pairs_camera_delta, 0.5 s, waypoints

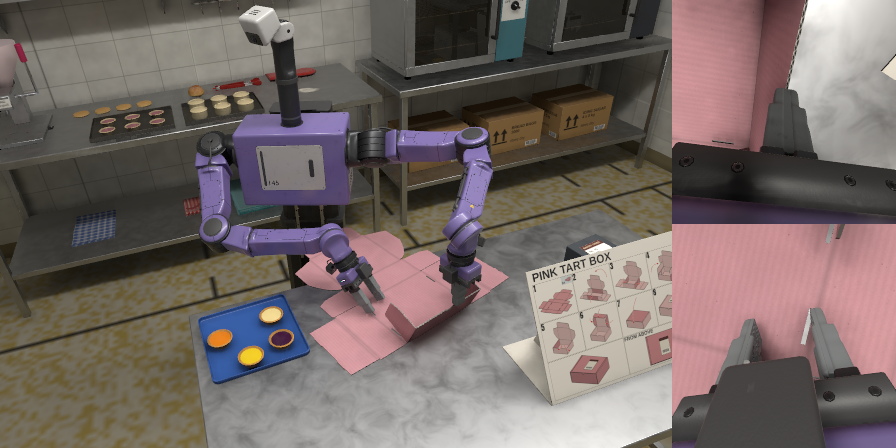R 105 216 1473, 55 82 15, -53 48 -70, 50. L 312 191 1358, 8 85 52, 59 38 -71, 0. Base. Camera 1838, -7 -84 -54

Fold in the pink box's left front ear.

R: position x=+1 y=+13 z=+5 rotation rx=+0.6 ry=-0.2 rz=+0.9 grip=+1 | L: position x=-11 y=-7 z=+20 rotation rx=+1.1 ry=+2.6 rz=+2.2 | base forward=+0 left=+0 turn_left=+0.0
